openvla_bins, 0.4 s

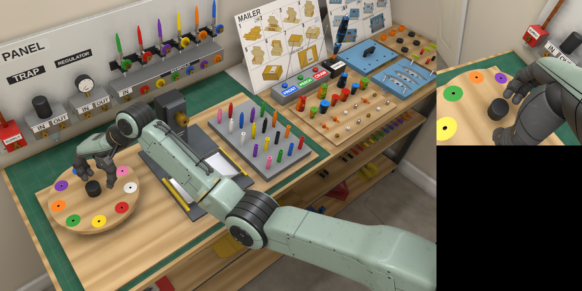R -324 89 998, -9 77 63, -90 -33 28, 55, tips 19 19 148, 31 93 150, 8 93 150, -13 49 80. Base. Camera 1732, 3 -67 -74

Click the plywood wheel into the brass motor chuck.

114 134 130 127 126 126 122 128 128 128 128 128 128 128 128 128 128 128 128 128 128 128
